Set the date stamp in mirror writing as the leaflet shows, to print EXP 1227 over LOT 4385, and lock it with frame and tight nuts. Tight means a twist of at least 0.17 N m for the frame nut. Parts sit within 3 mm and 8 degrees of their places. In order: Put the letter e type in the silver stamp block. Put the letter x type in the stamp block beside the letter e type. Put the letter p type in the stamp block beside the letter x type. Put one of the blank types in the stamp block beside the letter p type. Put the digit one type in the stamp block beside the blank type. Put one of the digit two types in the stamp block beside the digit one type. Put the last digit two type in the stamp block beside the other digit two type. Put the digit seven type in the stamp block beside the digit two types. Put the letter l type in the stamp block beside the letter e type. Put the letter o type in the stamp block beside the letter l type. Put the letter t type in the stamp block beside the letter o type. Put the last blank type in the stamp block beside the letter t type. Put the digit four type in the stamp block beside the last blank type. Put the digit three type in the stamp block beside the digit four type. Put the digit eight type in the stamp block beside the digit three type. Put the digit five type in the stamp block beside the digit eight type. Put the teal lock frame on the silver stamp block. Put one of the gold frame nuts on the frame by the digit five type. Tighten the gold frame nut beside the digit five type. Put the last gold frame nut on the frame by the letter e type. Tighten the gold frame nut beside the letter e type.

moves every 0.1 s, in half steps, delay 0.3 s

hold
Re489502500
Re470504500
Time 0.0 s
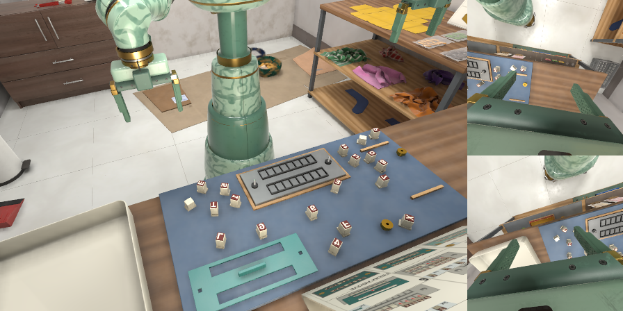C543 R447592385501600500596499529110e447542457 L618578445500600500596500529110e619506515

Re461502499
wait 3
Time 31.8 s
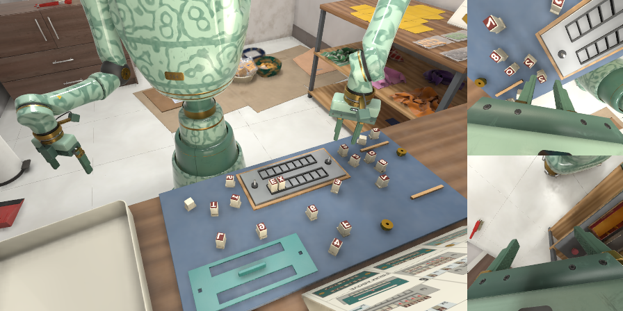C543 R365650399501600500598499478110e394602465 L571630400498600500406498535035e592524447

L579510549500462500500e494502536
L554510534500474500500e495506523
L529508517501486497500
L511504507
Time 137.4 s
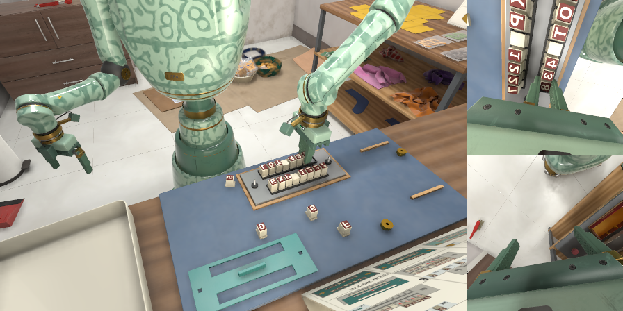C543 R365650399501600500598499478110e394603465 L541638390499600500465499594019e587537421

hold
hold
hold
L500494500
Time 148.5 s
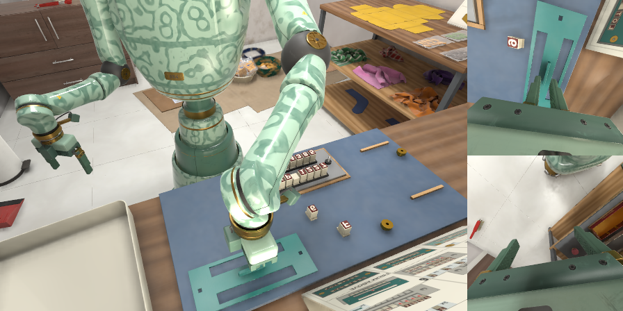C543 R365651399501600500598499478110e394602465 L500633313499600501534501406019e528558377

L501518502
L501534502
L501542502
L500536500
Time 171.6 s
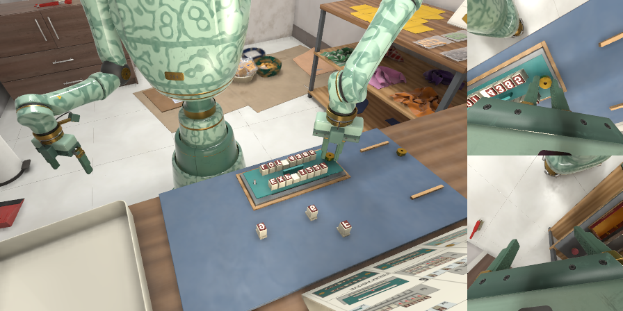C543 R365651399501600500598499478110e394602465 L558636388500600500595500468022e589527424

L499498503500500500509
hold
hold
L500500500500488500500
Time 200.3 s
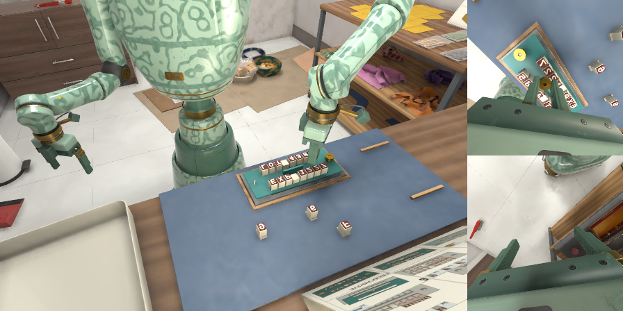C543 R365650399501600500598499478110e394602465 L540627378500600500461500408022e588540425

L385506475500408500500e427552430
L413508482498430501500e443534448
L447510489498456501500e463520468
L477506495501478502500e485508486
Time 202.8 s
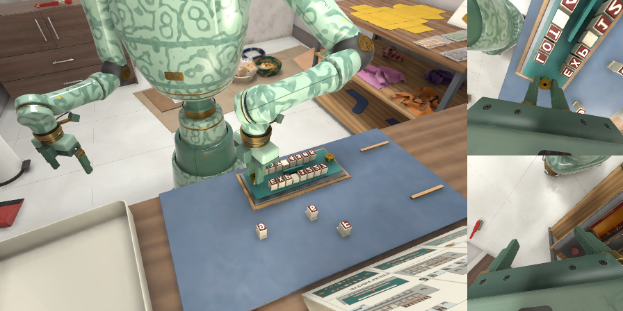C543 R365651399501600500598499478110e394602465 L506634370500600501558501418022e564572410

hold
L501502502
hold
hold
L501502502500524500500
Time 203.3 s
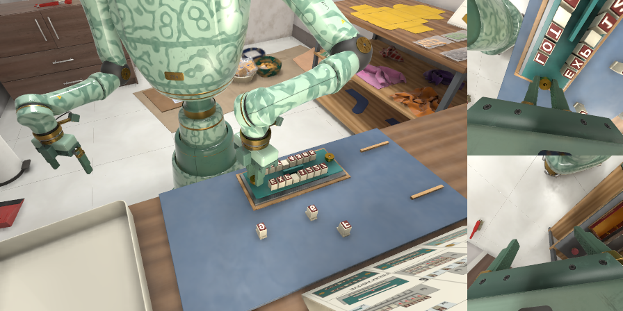C543 R365651399501600500598499478110e394602465 L505636370500600500557500418022e564573411

L500502500500552500500e507480485
L500502500500580500500e511464471
L500502500500602500500
L500502500499614498500
L500502500499616498500
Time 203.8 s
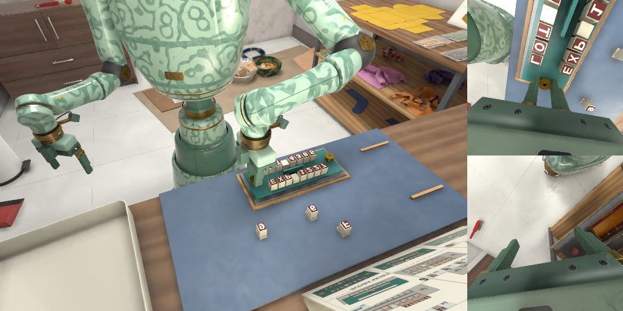C543 R365650399501600500598499478110e394602465 L505636370500600500536500407022e565571409

L500502500500616500500
L500502500500616500500
L500500500500616500500
L500500500500614500500
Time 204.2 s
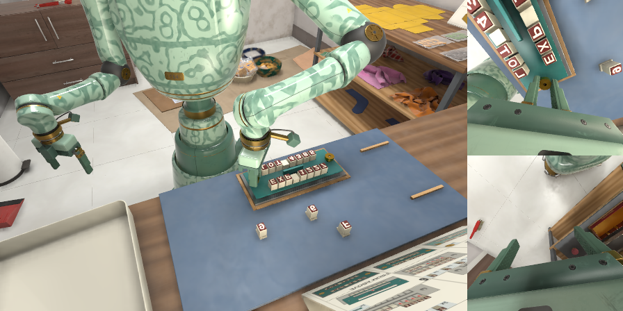C543 R365651399501600500598499478110e394602465 L505636369500600500456500410022e566565404

L500500500497616499500
L500500500498616501500
L500500500500616500500
L500500500499614498500
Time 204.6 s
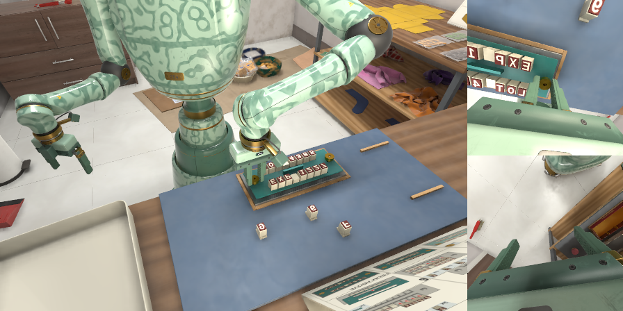C543 R365651399501600500598499478110e394602465 L505636369500600501404500473022e566560400

L500500500499612498500
L500500500499614498500
L500500500499616498500
L502500499499616498500
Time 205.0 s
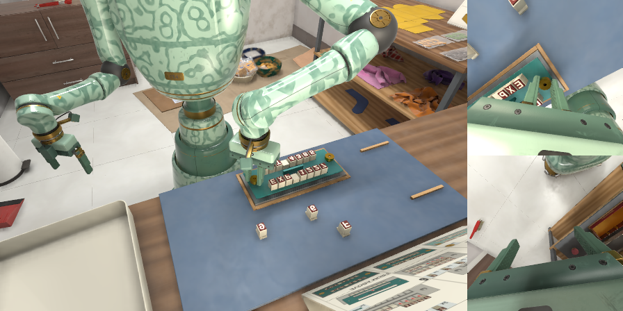C543 R365651399501600500598499478110e394602465 L505636369500600500416500554022e566556397

L502500499499616498500e493474481
L502500499499614498500
L502500499499614498500
L502500499499614498500
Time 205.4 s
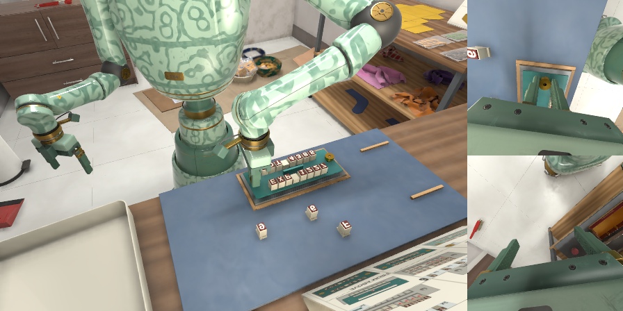C543 R364651399501600500598499478110e394602465 L505636370500600500486500599022e565552394

L502500499499614498500
L504500499499614498500
L504500499499616498500
L503500497499612498500
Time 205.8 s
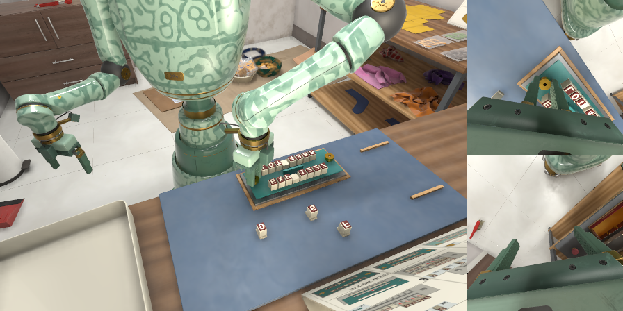C543 R365651399501600500598499478110e394602465 L505636370500600500564500577022e564547390

L503500497499590498500
L503500497499566498500
L501500497499536498500
hold
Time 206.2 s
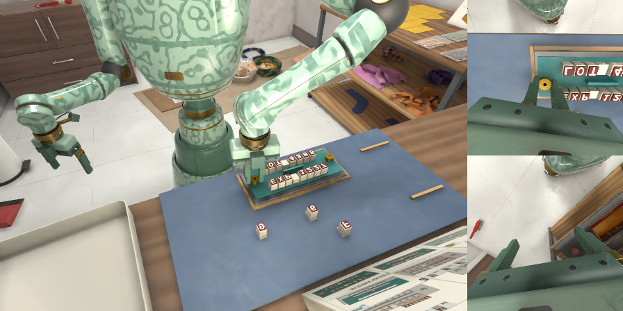C543 R365651399501600500598499478110e394602465 L505636370499600501600501506022e563543388

L501500497
hold
L500500500500500500500
hold
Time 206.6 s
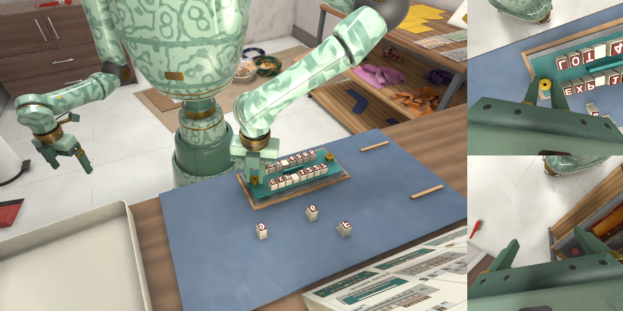C543 R365651399501600500598499478110e394602465 L505636370499600501598501483022e562541387

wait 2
L500500500500500500510
L500500500500500500509
L500500500500498500500
L500498500500480500500
L498498501500456500500
L498498501500426500500
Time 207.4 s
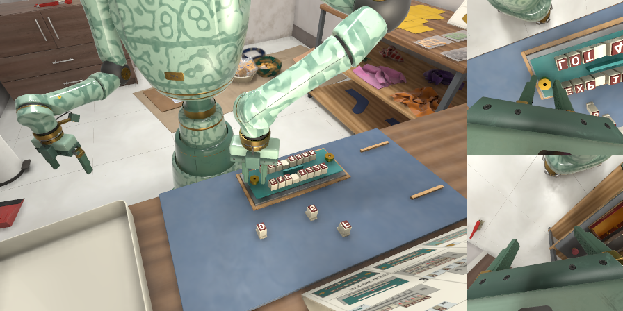C543 R365651399501600500598499478110e394602465 L505637370499600501598501483031e562541387

L500500500500400500500
L501500502500386500500
L500500500500384500500
L498500501500384500500
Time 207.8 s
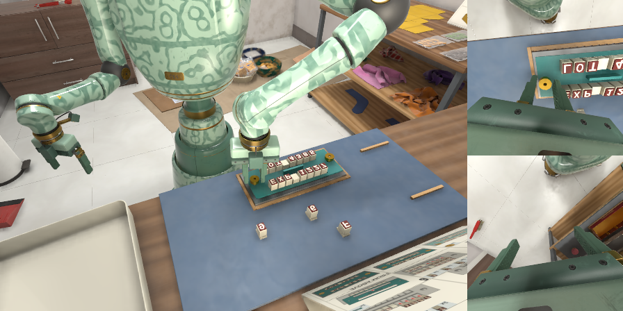C543 R365651399501600500598499478110e394602465 L505636370500600501599500513031e563543388

L500500500500386500500
L501498502500384500500
L501498502500384500500
L498500501500384500500
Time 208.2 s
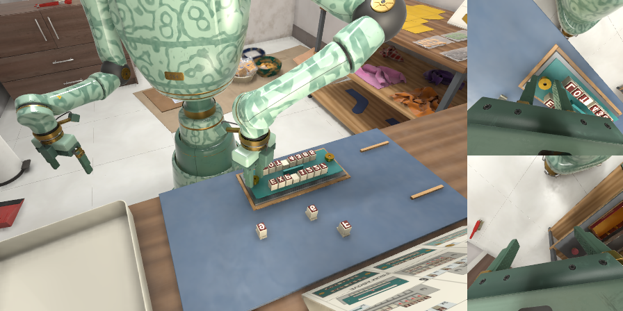C543 R365650399501600500598499478110e394602465 L505637370500600501556499583031e564548391

L498500501500384500500e503514509
L501500502500384500500
L501500502500384500500
L500500500499384498500
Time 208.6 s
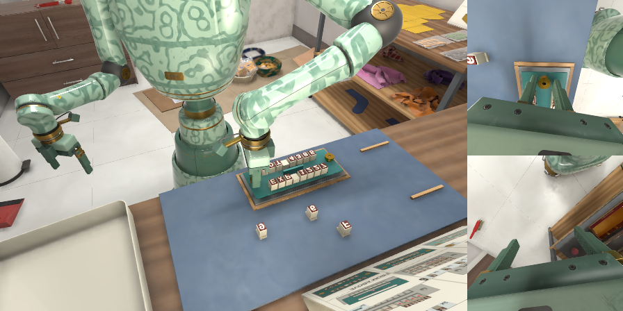C543 R365650399501600500598499478110e394602465 L505636370499600501474499597031e566552394

L498500501499384498500
L498500501500384500500
L501500502500386500500
L503500501500384500500
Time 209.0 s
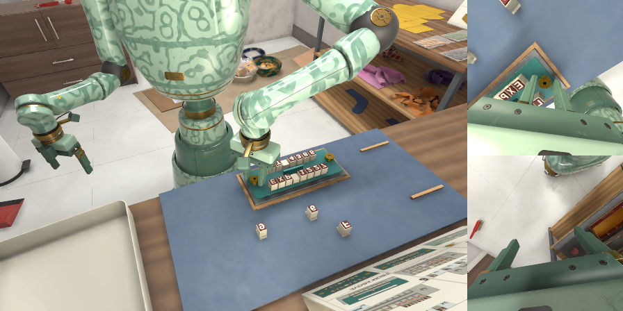C543 R365650399501600500598499478110e394603465 L505636370500600501410499543031e566556397

L500500500500384500500
L498500501502384499500
L500500500502386499500
L501500502499402498500e498514511
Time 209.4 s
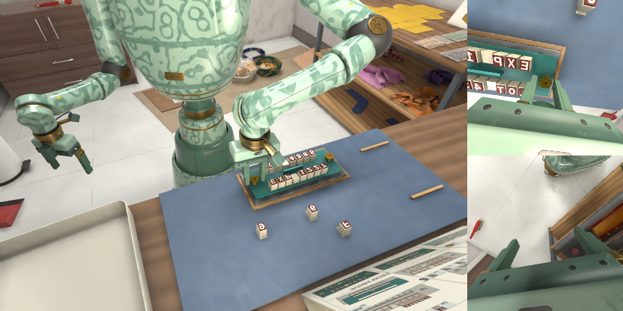C543 R365650399501600500598499478110e394603465 L505636370499600501408500460031e567560400

L501500502499428498485
L501498502500458500500
hold
hold
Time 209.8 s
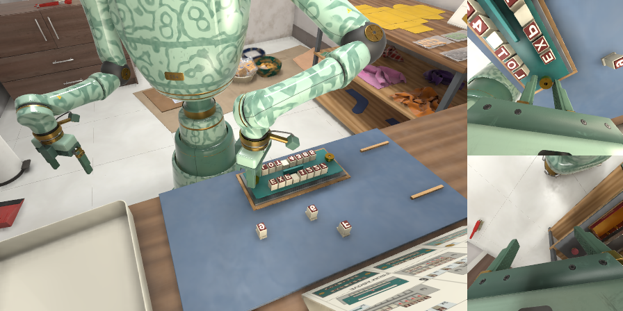C543 R365650399501600500598499478110e394602465 L505637370499600501465501406031e566565404

L501500502502502499494
L501500502502520499500
L501500502500546500500
L501500502500580500500
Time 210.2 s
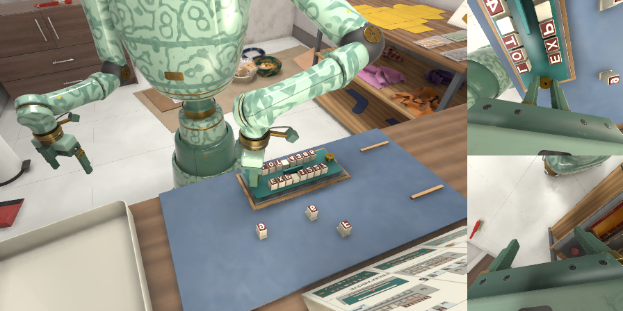C543 R365651399501600500598499478110e394602465 L505636370499600500483500401022e566566404

L501500502500604500500
L501500502500616500500
L501500502500620500500
L500500500500620500500
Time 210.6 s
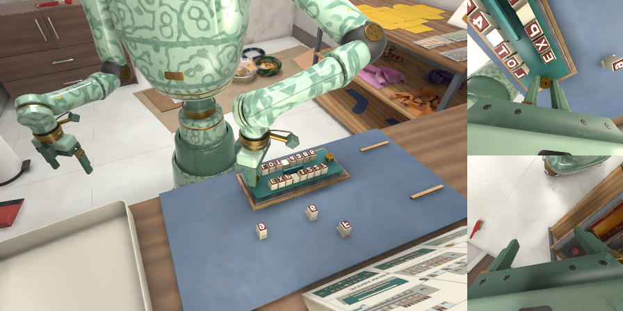C543 R365651399501600500598499478110e394602465 L505636370499600501453500412022e566564403

L500500500500620500500
L498500501499620503500
L498500501499620503500
L498500501500620500500
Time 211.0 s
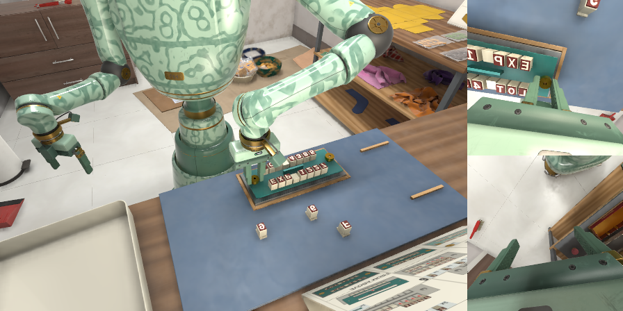C543 R365651399501600500598499478110e394602465 L505637370500600501402500479022e566559399

L497498499500620500500
L497498499501620502500
L496498501499622503500
L496498501499620503500
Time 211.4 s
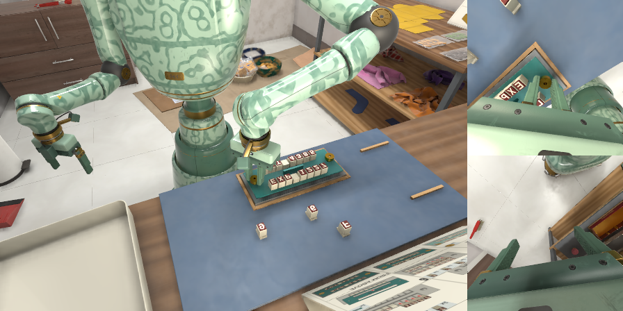C543 R365650399501600500598499478110e394602465 L505637370500600501422499562022e566554396

L496498501501620502500
L496498501500620500500
L496498501500620500500
L496498501500620500500
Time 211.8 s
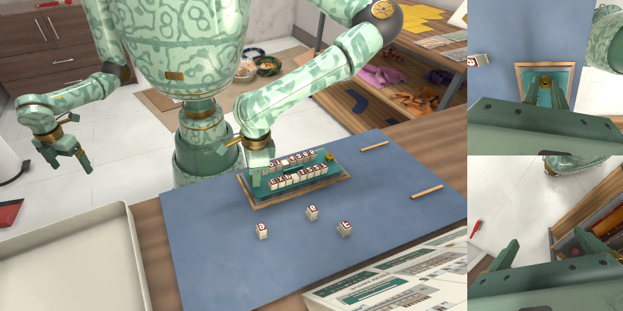C543 R365650399501600500598499478110e394602465 L505637370500600501499499600022e565550393

L497498503500618500500
L499498503500620500500
L499498503502620499500e486472479
L499498503502620499500
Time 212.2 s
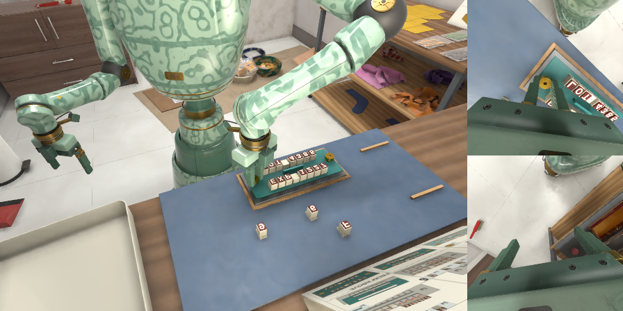C543 R365651399501600500598499478110e394602465 L505637370500600501577500564022e564546390

L499498503500620500500
L501498502500600500500
L501498502500576500500
L501498502500544500500
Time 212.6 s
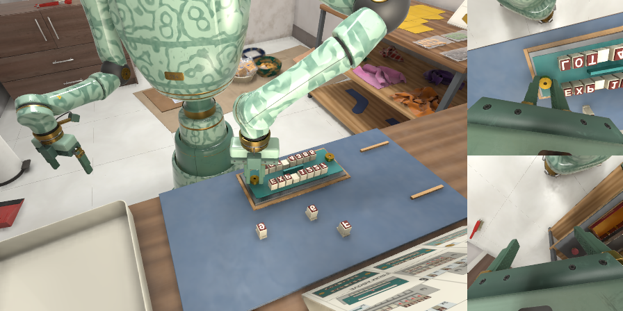C543 R365651399501600500598499478110e394602465 L505637370499600501598501481022e562541386

hold
hold
L501498502500498500510
L501498502500498500509
